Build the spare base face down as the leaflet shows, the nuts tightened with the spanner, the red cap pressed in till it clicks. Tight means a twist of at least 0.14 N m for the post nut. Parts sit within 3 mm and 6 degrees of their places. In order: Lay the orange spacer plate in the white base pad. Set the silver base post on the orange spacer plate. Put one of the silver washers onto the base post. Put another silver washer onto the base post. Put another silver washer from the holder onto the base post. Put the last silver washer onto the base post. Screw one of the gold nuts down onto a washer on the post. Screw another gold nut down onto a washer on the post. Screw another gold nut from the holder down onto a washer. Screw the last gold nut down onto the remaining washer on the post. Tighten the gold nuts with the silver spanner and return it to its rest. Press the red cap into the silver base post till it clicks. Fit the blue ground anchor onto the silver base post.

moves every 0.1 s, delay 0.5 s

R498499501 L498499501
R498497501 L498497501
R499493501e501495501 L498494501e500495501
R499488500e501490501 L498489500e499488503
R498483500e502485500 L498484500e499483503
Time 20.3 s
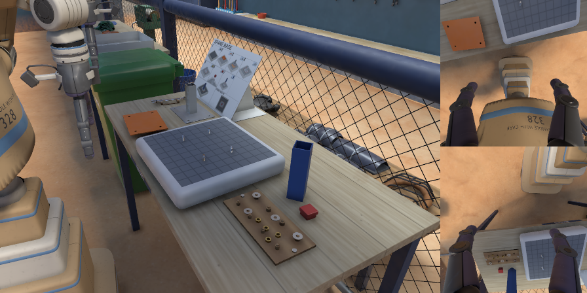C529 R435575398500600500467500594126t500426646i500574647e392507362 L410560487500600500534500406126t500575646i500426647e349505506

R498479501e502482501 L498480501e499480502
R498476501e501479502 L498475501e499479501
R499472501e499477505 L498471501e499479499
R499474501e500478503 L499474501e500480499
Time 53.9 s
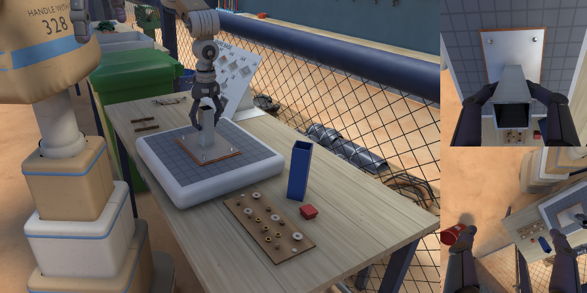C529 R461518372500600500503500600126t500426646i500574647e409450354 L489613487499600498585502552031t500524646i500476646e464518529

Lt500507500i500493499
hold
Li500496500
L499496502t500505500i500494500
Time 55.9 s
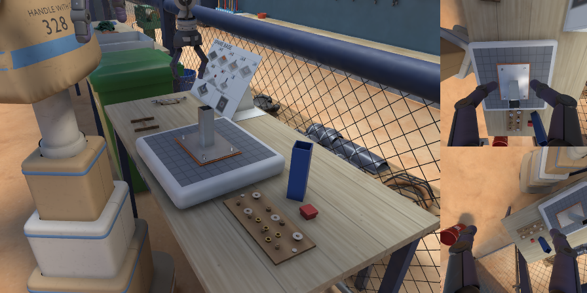C529 R461517372500600500503500600126t500426646i500574647e409450354 L472579516501600499585500552057t500537646i500464646e453487562

L491493513
hold
hold
hold
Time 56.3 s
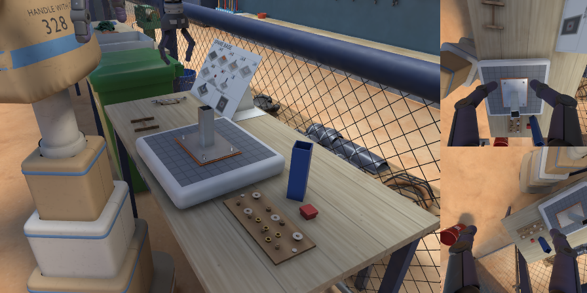C529 R461517373500600500503500600126t500426646i500574647e410450354 L461571533501600499585500552057t500537646i500464646e439482579

hold
hold
hold
L499499499
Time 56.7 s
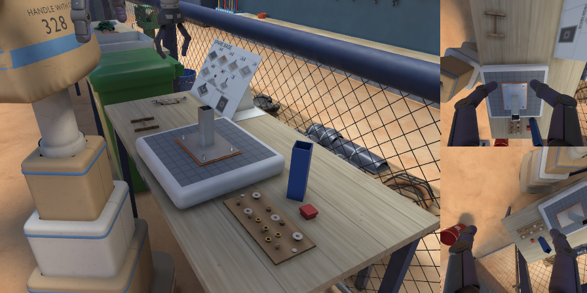C529 R462517372500600500503500600126t500426646i500574647e410450354 L459569537500600499585500552057t500537646i500464646e436481582

hold
hold
hold
hold
B500500506
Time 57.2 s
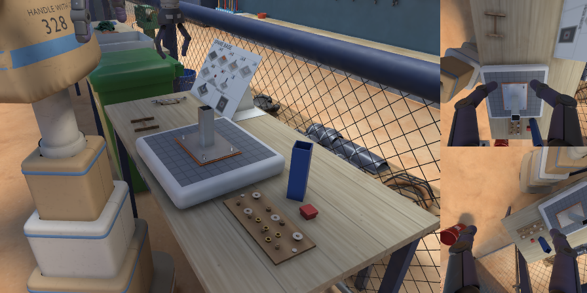C529 R461517372500600500503500600126t500426646i500574647e410450354 L459569537500600500585500552057t500537646i500464646e436481582

B500500517
B500500530
B500501541
B500501550
B500501560
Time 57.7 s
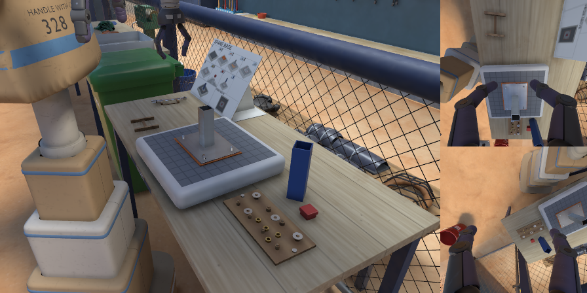C529 R462517373500600500503500600126t500426646i500574647e410450354 L459569536500600500585500552057t500537646i500464646e436481581

B500501567
B500501573
B500500574
B500500578
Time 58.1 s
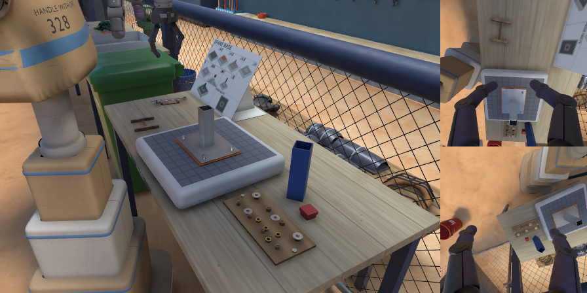C529 R470518381500600500493500600126t500426646i500574647e418450356 L451569544500600500580500561057t500537646i500464646e426481585

B501501575
B501501574
B500501568
B500501563
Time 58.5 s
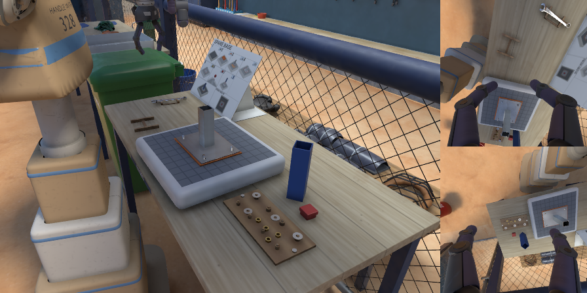C529 R485517401500600500472500596126t500426646i500574647e438450366 L432569556500600500565500576057t500537646i500464646e401481592

B500501553
L499498499 B500501543
B500500531
B500500520
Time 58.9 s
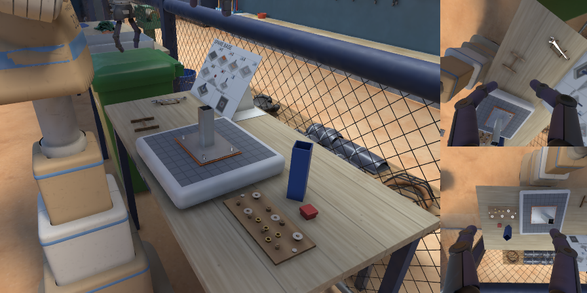C529 R496517426500600500451500587126t500426646i500574647e459450381 L410569565500600500547500588057t500537646i500464646e371481593

B500500509
hold
hold
hold
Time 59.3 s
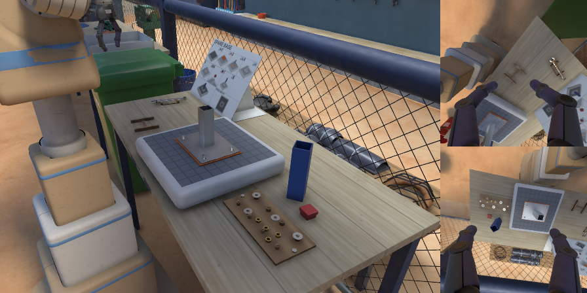C529 R500517444500600500439500579126t500426646i500574647e471450395 L394569569500600500533500595057t500537646i500464646e349481589

R499504499e501505503 L499504499e501516504
R499512499e501513503 L499512499e501535508
R499520499e502520502 L499520500e502545508
R499524500e503522501 L499523500e503538505
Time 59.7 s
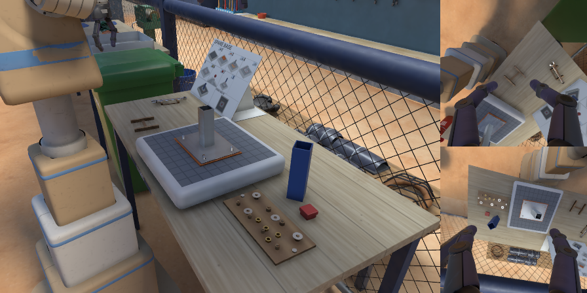C529 R501517446500600500437500577126t500426646i500574647e474450398 L391569569500600500530500595057t500537646i500464646e344481587

R499524499e503522501 L499524499e503529502
R499520498e501520502 L500520498e502521501
R498519498e501521502 L499519498e502521500
R498515499e499519504 L499514499e500518500
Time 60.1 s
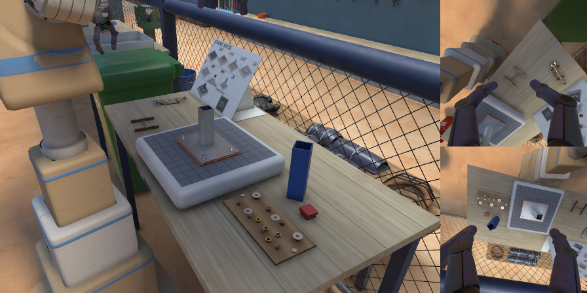C529 R501522446500600500437500578126t500426646i500574647e474453398 L391573569500600500530500595057t500537646i500464646e344489589

R499508500e497512505 L499507500e500512499
hold
R499498499 L499499499
hold
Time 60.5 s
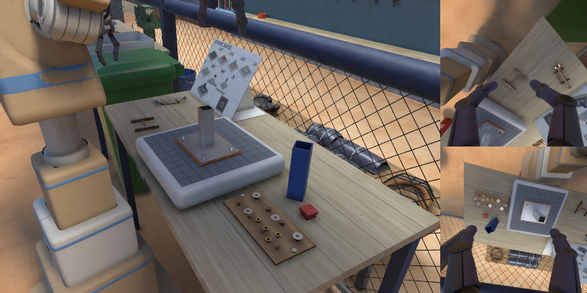C529 R501532446500600500437500578126t500426646i500574647e474463398 L391584569500600500530500595057t500537646i500464646e345502591

hold
hold
hold
hold
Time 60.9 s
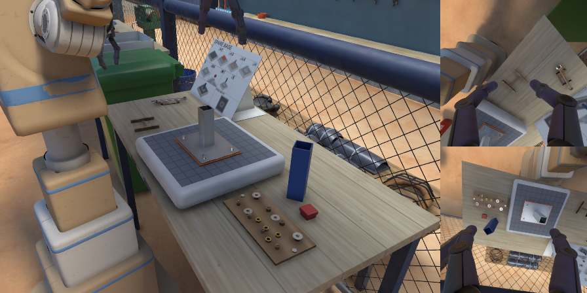C529 R500535446500600500437500578126t500426646i500574647e473468398 L391587569500600500530500595057t500537646i500464646e344507591

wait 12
R500499498
R502498496501501500500
R506497493502503499500
R510496488503505498500
R514495482504506498500e497502486
R518494476506508498500e495502481
R521494472507509497500e495505478
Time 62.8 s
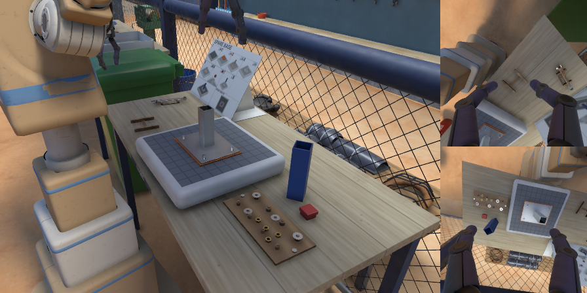C529 R501535446500600500437500578126t500426646i500574647e473468398 L391587569500600500530500595057t500537646i500464646e344507591

R523496467507510497500e495507475
R524499462508511497500e495510473
R525502456509513497500e494514469
R523508453509513498500e494518468
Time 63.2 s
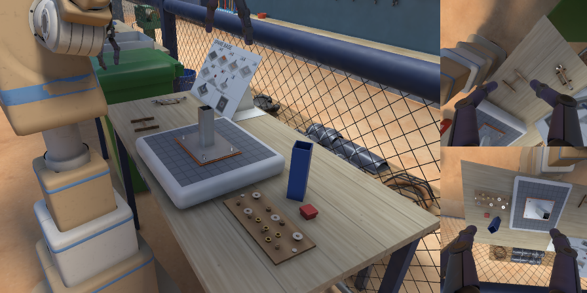C529 R505534442502600505442497581126t500426646i500574647e473469393 L391587569500600500530500595057t500537646i500464646e344507591

R521514451509512499500e495522468
R519522450510512500500e497526468
R516531451510512501500e498531468
R513540454509511502500e500537470
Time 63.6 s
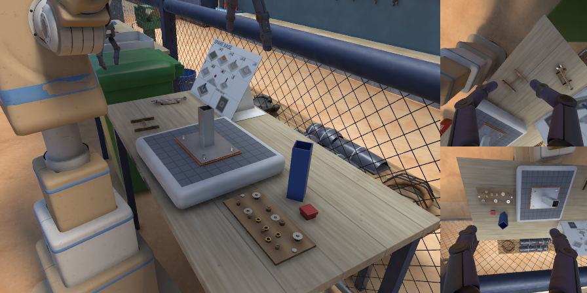C529 R517533426507598518457487589126t500426646i500574647e470474377 L391587569500600500530500595057t500537646i500464646e344508591

R509549461508509503500e502539475
R505556469507507504500
R502561479506505505500
R499565489505502506500e512544491
